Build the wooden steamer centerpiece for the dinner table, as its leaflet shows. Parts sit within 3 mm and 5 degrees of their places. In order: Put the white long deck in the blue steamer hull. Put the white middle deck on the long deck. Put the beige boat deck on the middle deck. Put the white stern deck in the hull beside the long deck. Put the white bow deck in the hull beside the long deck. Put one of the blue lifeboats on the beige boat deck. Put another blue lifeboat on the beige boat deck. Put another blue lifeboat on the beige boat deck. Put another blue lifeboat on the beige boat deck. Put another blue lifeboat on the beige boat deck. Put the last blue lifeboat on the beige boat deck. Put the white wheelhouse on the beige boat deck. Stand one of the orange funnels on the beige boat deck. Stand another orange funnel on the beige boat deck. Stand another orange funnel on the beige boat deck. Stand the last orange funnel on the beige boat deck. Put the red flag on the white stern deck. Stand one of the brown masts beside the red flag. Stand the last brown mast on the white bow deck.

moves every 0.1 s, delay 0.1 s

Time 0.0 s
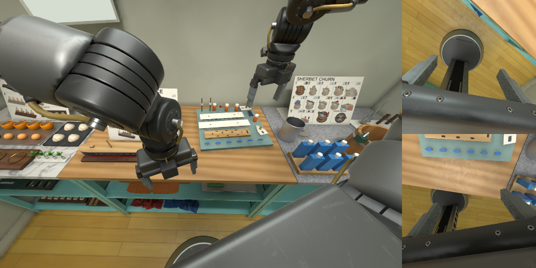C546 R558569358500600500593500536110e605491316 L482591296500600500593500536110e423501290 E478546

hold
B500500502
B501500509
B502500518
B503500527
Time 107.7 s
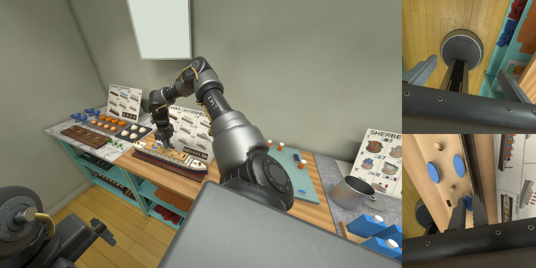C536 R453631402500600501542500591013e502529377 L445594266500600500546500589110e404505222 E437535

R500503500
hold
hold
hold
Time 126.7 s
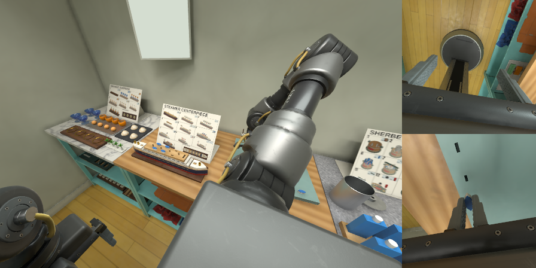C536 R566637363516598494534500594013e583514353 L445594266500600500546500589110e404505223 E437535

R445490518500501500500
R445490518
R446490518500501500500
R446490518
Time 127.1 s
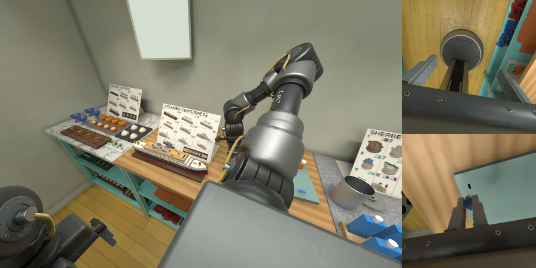C536 R543632370516598494535500594013e575519363 L445594265500600500546500589110e404505222 E437535

R446490518501502501500e474522523
R446490518e467520523
R449490517500501500500e465516521
R451490516500501500500e459502516
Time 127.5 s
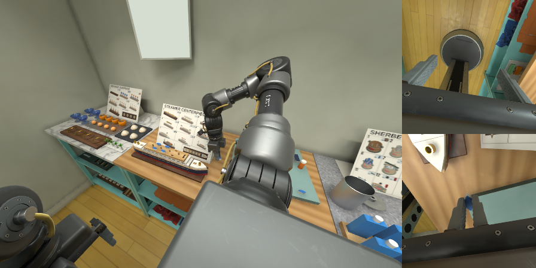C536 R522628378516598494537500593013e564528372 L445594265500600500546500589110e404505222 E437535

R450490516e451485510
R447489517501501501500e444476505
R444489517e442479502
R443489518
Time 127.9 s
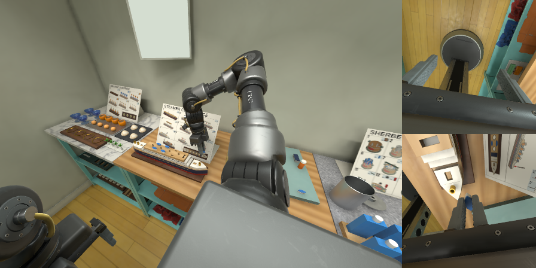C536 R502624384517598493539499592013e544524378 L445594265500600500546500589110e404505222 E437535

R444491518500500501500
R444494519500501501500
R447501518
R452509516
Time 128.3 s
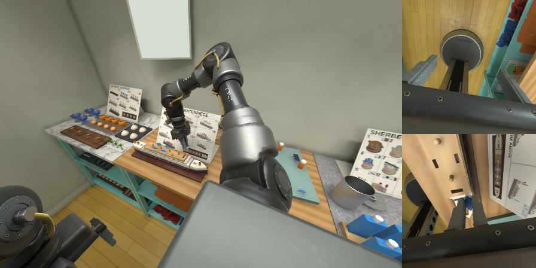C536 R479621392516598493540500591013e519519377 L445594265500600500546500589110e404505222 E437535

R466514511
R481516507501500501500
R494511503
R499505501
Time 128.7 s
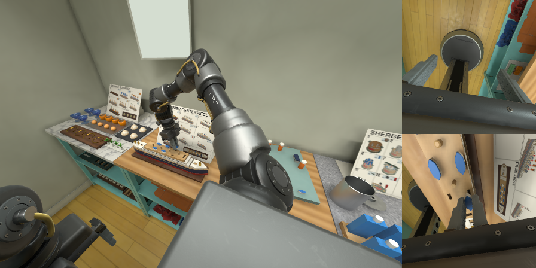C536 R467627396516598493541500591013e504523376 L445594265500600500546500589110e405505222 E437535

R500500500500500501500
hold
hold
hold
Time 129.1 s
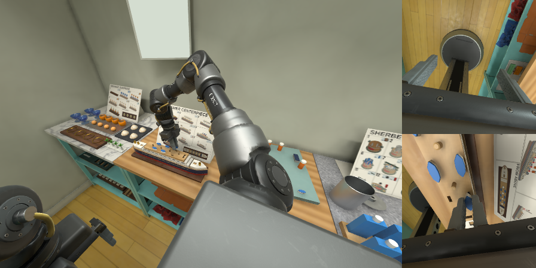C536 R466628396515599493541500591013e503524376 L445594266500600500546500589110e404505222 E437535

hold
R501501500500501500500
R501503500
R500504500
R500504500
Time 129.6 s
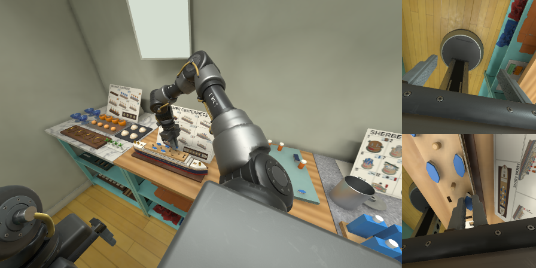C536 R467628396515599493542500591013e503524376 L445594266500600500546500589110e404505222 E437535

R500504500
R500504500
R500503500
R500504499
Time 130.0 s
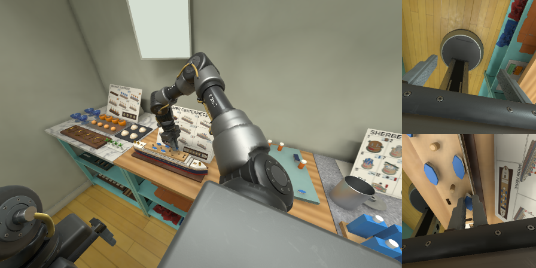C536 R467630396515599493541500591013e503526376 L445594265500600500546500589110e404505222 E437535

R500504499
R500503500
hold
R500501500
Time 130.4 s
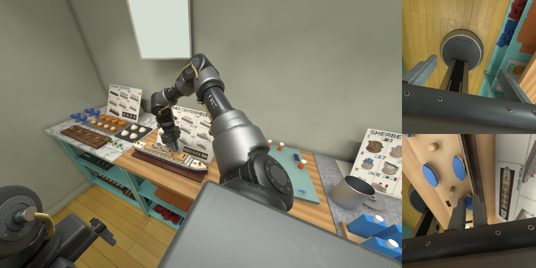C536 R467632396515599493541500591013e502526377 L445594266500600500546500589110e404505222 E437535

hold
hold
R500501500500500500511
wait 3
R500497500
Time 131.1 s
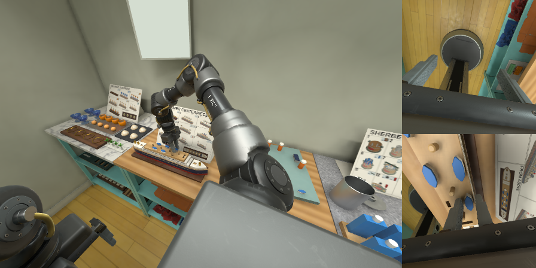C536 R466632396515599493541500591024e502527377 L445594266500600500546500589110e404505222 E437535

R501490499
R504481498500500500504
R514474495
R528473491
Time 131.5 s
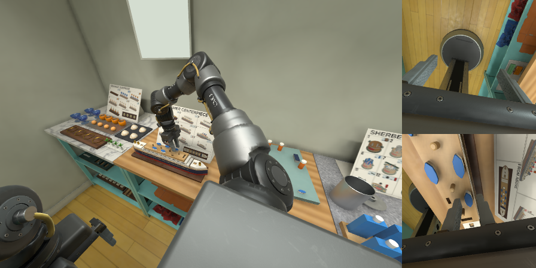C536 R467628396515599493542500591028e504524376 L445594265500600500546500589110e404505222 E437535

R542481486500499500500
R552491483
R557500482500499499500
R557505482500499499500
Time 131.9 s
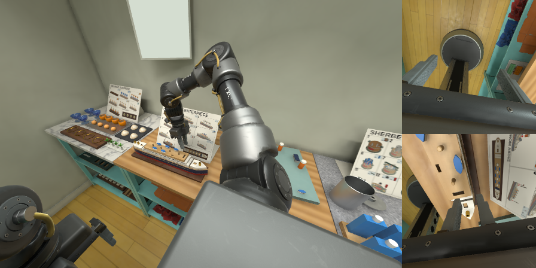C536 R483620391515599494541500591028e522519377 L445594266500600500546500589110e404505222 E437535

R556507481
R555508481500499499500e557512496
R556509481500498499500e551504490
R557509481e544493484
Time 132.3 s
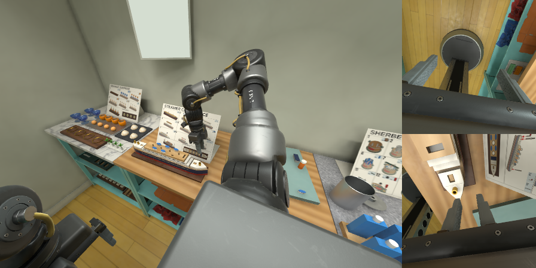C536 R505623383515599494539500592028e547523377 L445594265500600500546500589110e404505222 E437535

R556508480499499499500e540488481
R556508480499499499500e536484478
R556508481e532482476
R557509482500499500500e529481474
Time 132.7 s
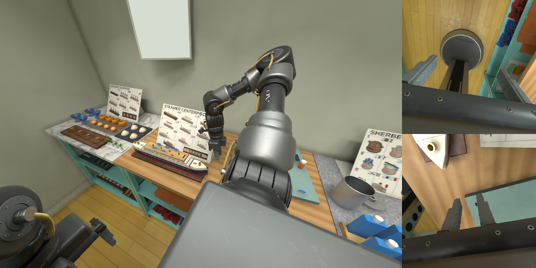C536 R528627375515599494537500593028e564520369 L445594266500600500546500589110e404505222 E437535

R556508482
R557508481500499499500
R556508481500499499500
R556508481
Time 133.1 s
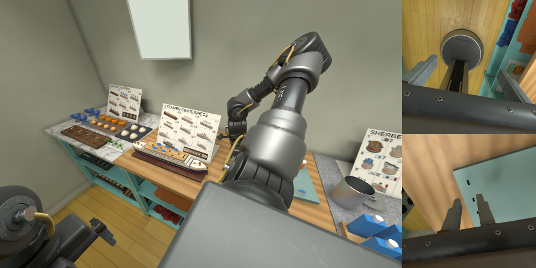C536 R551630368515599494536500593028e575512358 L444594266500600500546500589110e404505222 E437535

R556508481500499500500
R556508481
R556508481500499499500
R556508481500499499500
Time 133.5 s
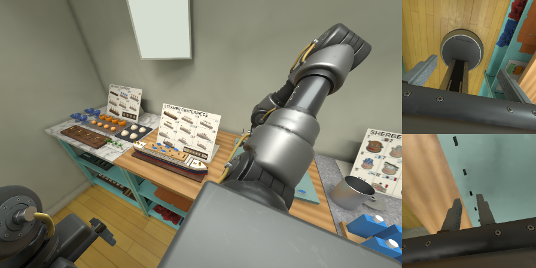C536 R574634360515599494535500594028e585509348 L445594265500600500546500589110e404505222 E437535

R556508481
R555508482500499500500
R555508482500498500500e522506474
R555507481e521507475
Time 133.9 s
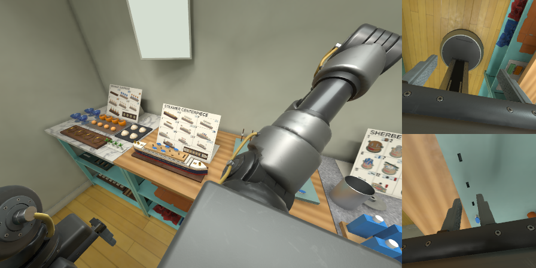C536 R597638352515599495533500594028e594509338 L445594265500600500546500589110e404505222 E437535

R552507482e519508478
R546506484500499499500e515508482
R534505489e511508487
R522503492
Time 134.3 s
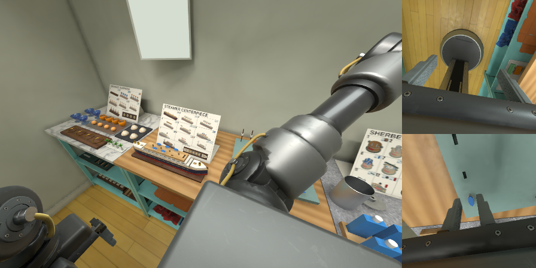C536 R618641345516599495531500595028e601513328 L444594266500600500546500589110e404505223 E437535

R510501497
hold
hold
hold
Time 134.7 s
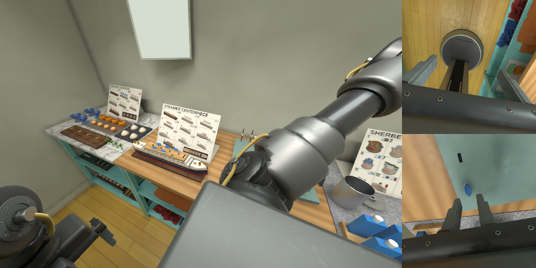C536 R624642343516599495531500595028e603514326 L445594266500600500546500589110e404505222 E437535

hold
R499508500
R499517500
R499522500
